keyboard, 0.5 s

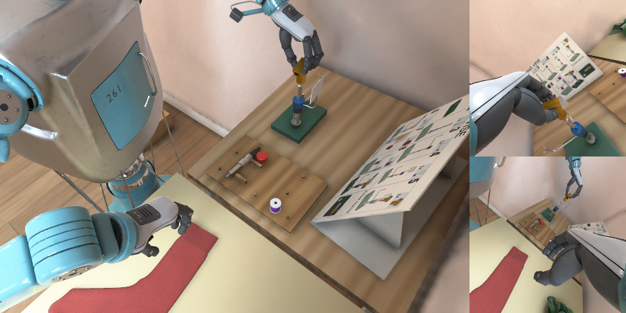R -156 531 231, 0 100 0, 65 0 76, 41, tips 15 19 124, 24 74 126, 6 75 125. L 126 494 637, 18 97 -17, -73 24 64, 17, tips 14 -30 124, 24 -61 126, 6 -62 125. Base. Camera 1507, -5 79 60, 100 7 0

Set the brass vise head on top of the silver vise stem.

L> d4 f5 w6 x15
